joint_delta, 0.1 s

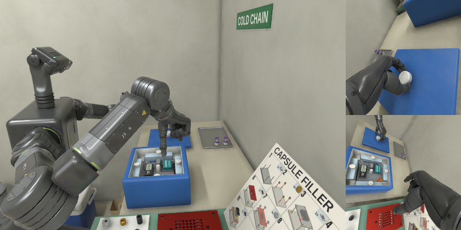R joints 117 71 -80 98 111 -82 -13, 459 -321 302, 0 0 -100, 70 71 0, 59, tips 15 -3 124, 15 97 125, 6 44 75, -10 40 66, -21 39 60. L joints 59 45 -38 83 81 -78 -35, 564 258 56, 0 1 -100, -53 85 0, 41, tips 15 -19 125, 23 -75 126, 6 -75 126, -10 -40 66, -22 -39 60. Torso joints 227. Base. Camera 337 -892 628, 21 91 -36, 97 -24 -6

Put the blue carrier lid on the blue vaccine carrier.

Rt500500500i500500500m500500500r500500500l500500500 L500500500499500501499480t500499499i500508500m500508500r500500499l500500500 B500500500
